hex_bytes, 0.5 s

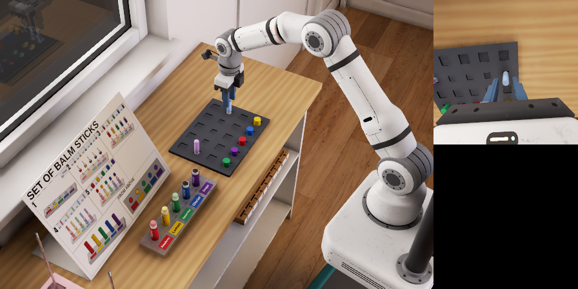R 39 1283 1443, 0 100 0, 49 0 87, 30. Camera 2148, 0 72 70, 100 0 0

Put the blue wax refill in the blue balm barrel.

7FC7FF801800800800E6D
